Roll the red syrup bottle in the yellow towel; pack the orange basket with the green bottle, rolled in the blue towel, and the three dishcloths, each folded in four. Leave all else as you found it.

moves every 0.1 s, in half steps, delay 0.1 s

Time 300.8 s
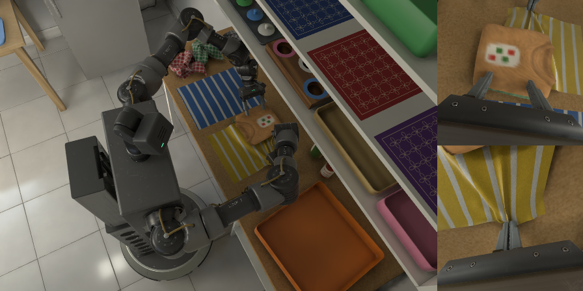C564 R569828386500600500586500551002e553737331 L547819450524581446409500459073e473735499

R512500481 L500502500
R507500488
R505500494 L500502500
hold
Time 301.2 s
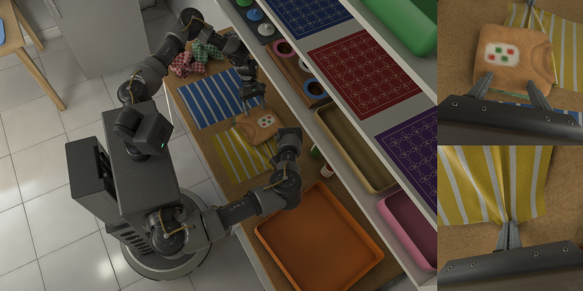C564 R571828383500600500585500552002e554737329 L547819450524581446409500459073e473735499

hold
L500502500
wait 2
L500502500
hold
R501500496
R503500492
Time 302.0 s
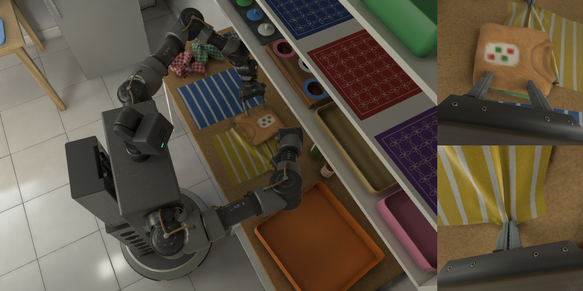C564 R571828383500600500585500552002e554737328 L547819450524581446409500459072e473735499

R505500486500498500500
R507500480500496500500 L498502499
R508500473500496500500
R510500470500496500500
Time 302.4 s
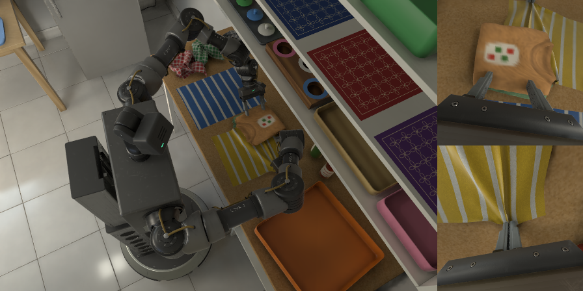C564 R572828379500600500584500554002e556737325 L547819450525581446409500459073e473735499

R511500468500494500500 L500502500
R511500468500494500500
R510500470500494500500
R510500470499494502500
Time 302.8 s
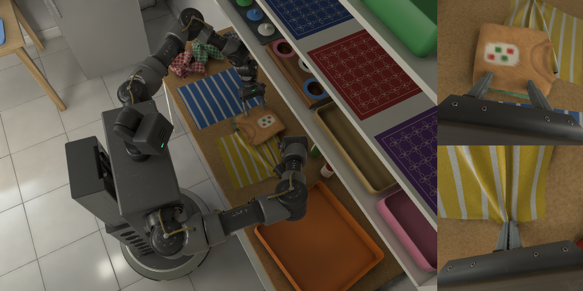C564 R574828373500600500582500557002e558736319 L547819450524581446409500459073e473735499

R510500470499494502500 L500502500
R511500468
R511500468500496500500
R511500468500494500500e506490472 L500502500
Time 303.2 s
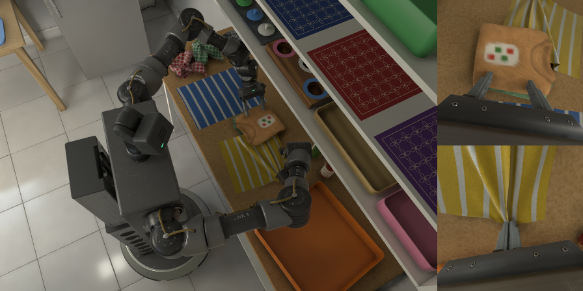C564 R576828368500600500581500559002e559736315 L547819450524581446409500459073e473735499

R511500468500494500500e505488474
R511500468500496500500
R513500470500496500500 L500502500
R513502470
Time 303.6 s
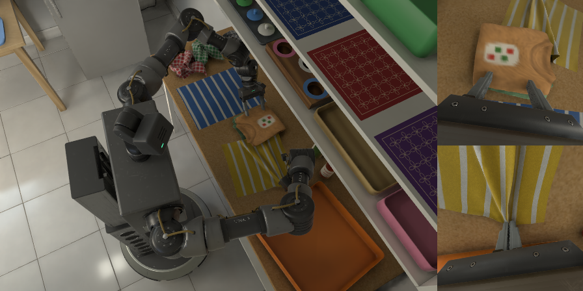C564 R578828362500600500579500562002e560734309 L547820450524581446409500459073e473735499

R513502470500496500500
R513502470
R513502470
R512504474500498500500 L500502500
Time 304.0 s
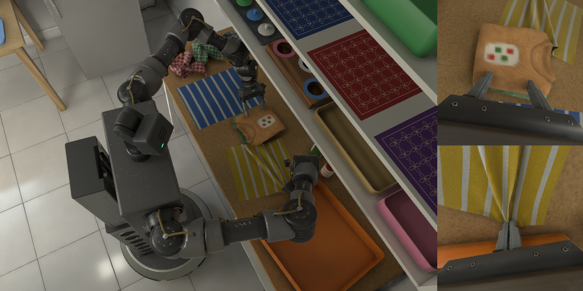C564 R581829355500600500577500564002e561734303 L547820450524581446409500459073e473735499

R508502479
R506502485500498500500
R504500491
hold
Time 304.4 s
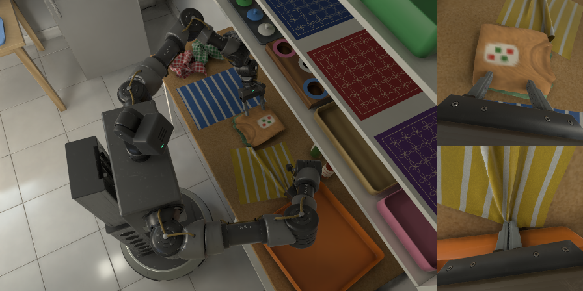C564 R583829351500600500576500565002e561734300 L547820450524581446409500459072e473735499

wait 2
L500502500
hold
R500506500
R499510502500500500515
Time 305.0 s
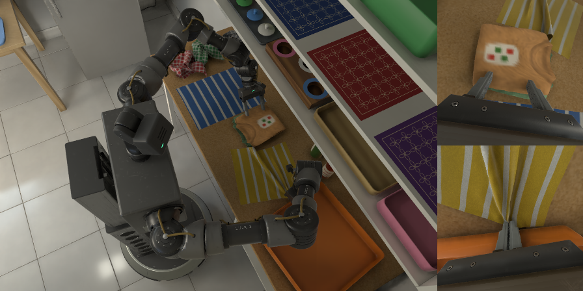C564 R583829351500600500576500565002e561734300 L547820450524581446409500459072e473736499

R499508502500500500511
hold
hold
hold
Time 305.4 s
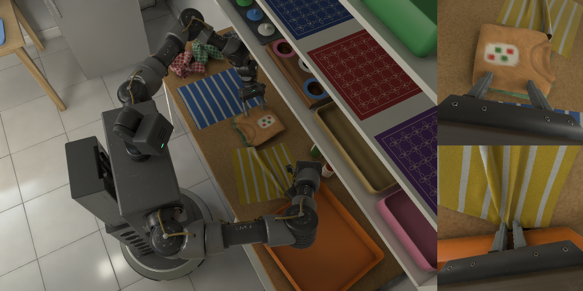C564 R583830351500600500576500565013e561735300 L547820450524581446409500459072e473736499

R500500500
R500500500498500499513
hold
R500502500
hold
R500502500500500500514
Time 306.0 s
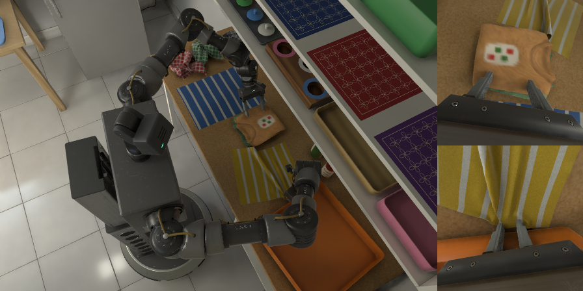C564 R583830351500600500576500565026e561735300 L547820450524581446409500459072e473736499

hold
R500504500
hold
R500502500500500500507
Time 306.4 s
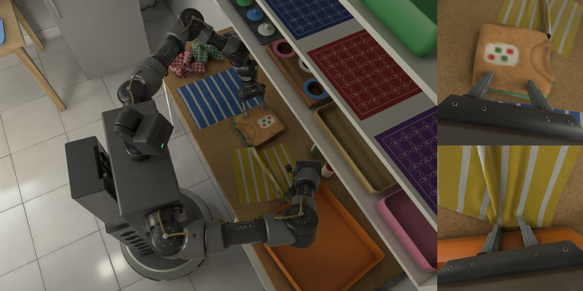C564 R583830351500600500576500564040e561735300 L547820450524581446409500459072e473736499

hold
hold
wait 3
R500492503500500500504 L497488500
R498480503500500500512 L492472501502500501496
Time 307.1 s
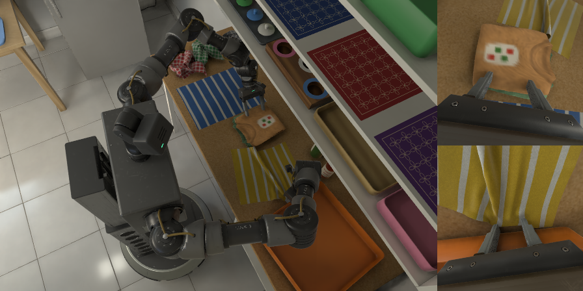C564 R582830351500600500576500564046e561735300 L547820450524581446409500459072e473736499

R494466508500502500500 L482460497504500501500
R487458508500504500514 L470462487508500503492
R473458510500512500500 L450466470514500505500
R458460509500520500513 L432472457518500509496e483456502
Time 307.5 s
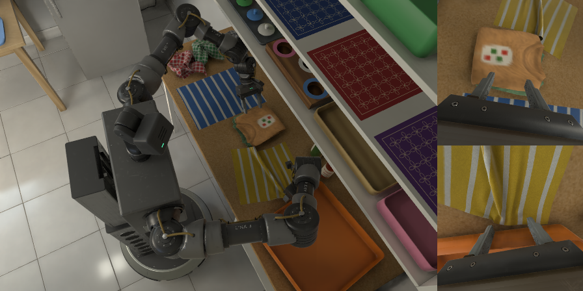C564 R581823353500600500578500563070e561731300 L542813449523583450409500459064e470731500

R444464508499524502500e495464496 L423474447520500510500
R437466507500524503509e494460498 L426474442520500510497
R438464509499522502500e494464498 L437472440519500512500
R443462512500520500508e492464504 L449468439519498512496
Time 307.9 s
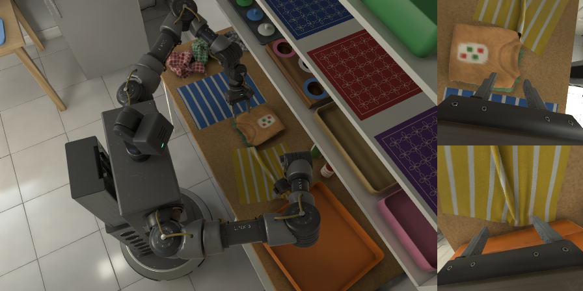C564 R570816355500600500587500549093e560725299 L528808438518590462409501458057e468723499

R448460516500520500500e491462508 L461464433517496510500
R451458515502518501506e489458512 L469464429517496510500
R454460515500516503500e489462512 L476466429516496509500
R460464513499514502504 L484470435514498508496
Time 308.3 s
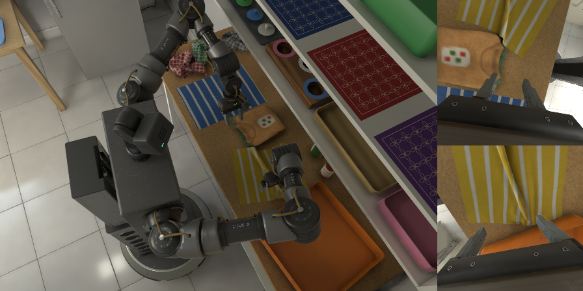C564 R558807358500600500593500536107e558715301 L520800423512596475411499455053e479710488

R469470512499512502500 L491474446512498507500
R477478510500508500500 L496482459508498506500
R486488505 L498490479
L500496493502500501500
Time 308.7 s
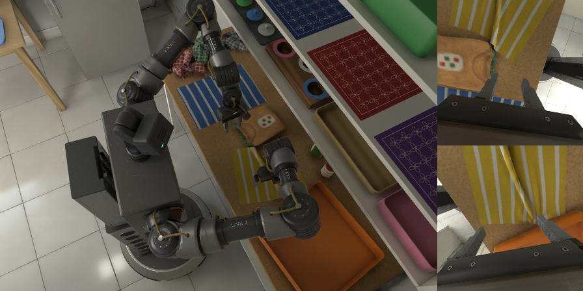C564 R553802360500600500595500530110e556712302 L518796415509598481411499454049e486704479

hold
L500500500
hold
R499502502500496500500
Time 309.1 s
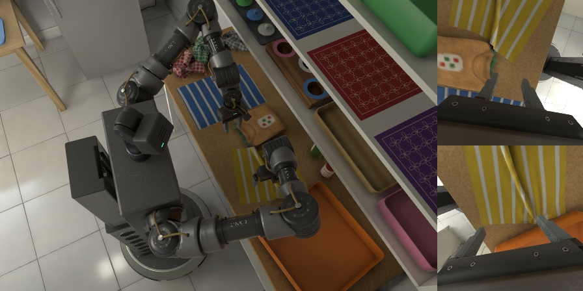C564 R553802360500600500595500530110e556712302 L518796414509598481411499454049e487703478

R495504506500492500500
R490506510500484500500
R486508512500476500500
R484512515500468500500
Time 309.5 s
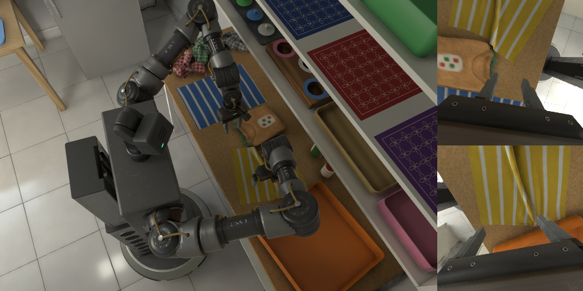C564 R551803362500600500592500540110e556713305 L518796414509598481411499454049e487703478

R481516518500462500500
R479518522500460500500
R479518522500460500500
R480518520500460500500
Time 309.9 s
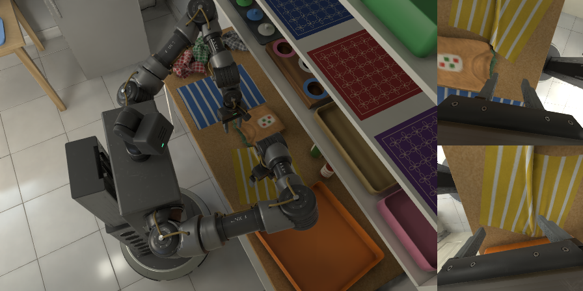C564 R547807366500600500577500563110e556714310 L518796414509598481411499454049e487703478

R478520519500460500500
R478522519502460501500
R478522519502458501500e494506528
R481522518501458498500
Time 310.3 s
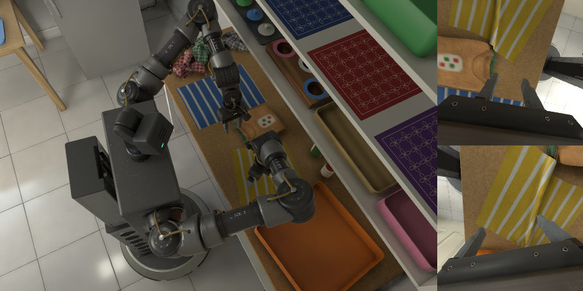C564 R544810369499600500560501580110e555716314 L518796414509598481411499454049e487703478

R480522520501460498500
R480524520500460500500
R480524520500460500500
R480522517500458500500 L500500500
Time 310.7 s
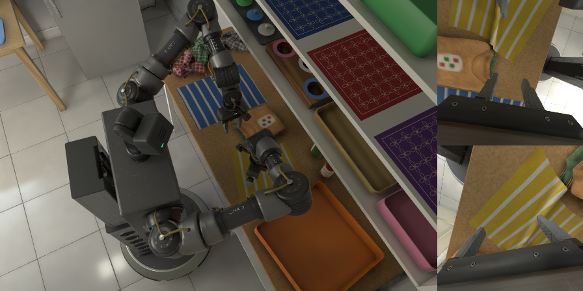C564 R539816373500600500531500595110e554718321 L518796414509598481411499454049e487703478

R477522518500460500500
R478522519500460500500
R480524517500460500500
R482528517502460501500
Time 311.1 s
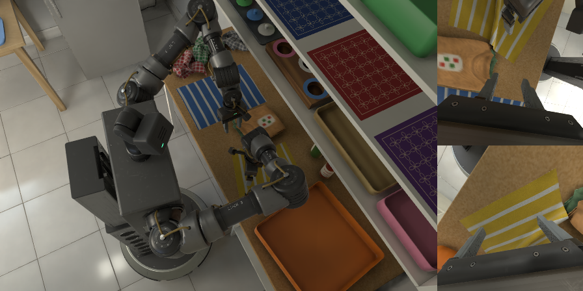C564 R536820377500600499506501600110e553720325 L518796414509598481411499454049e487703478

R486532515502466501500e493512522
R492536511500474500500e494516521
R495538506
R496532505501496498500
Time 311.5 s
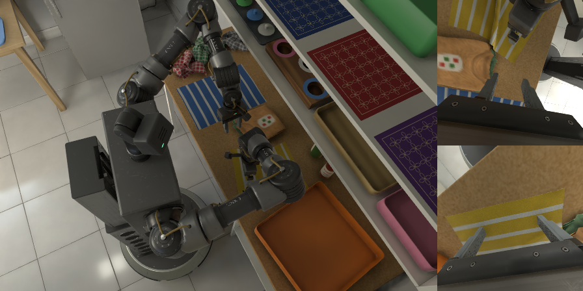C564 R533827379500600499484500599110e551725331 L518796414509598481411499454049e487703478

R499518502
hold
hold
hold
hold
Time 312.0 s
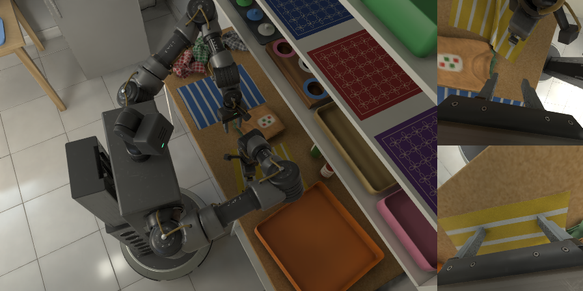C564 R533830380500600500484500599110e551727332 L518796414509598481411499454049e487703478

R500502500
R500504500
R500506500
R500506500
hold
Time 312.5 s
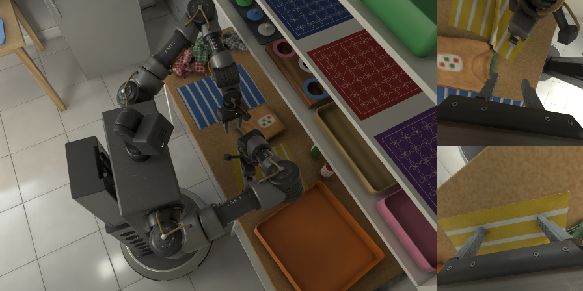C564 R533830380500600500484500599110e551727332 L518796414509598481411499454049e487703478

hold
R498508499499498502500
R496506495499496502500
R493506492500494500500
R491506488500492500500
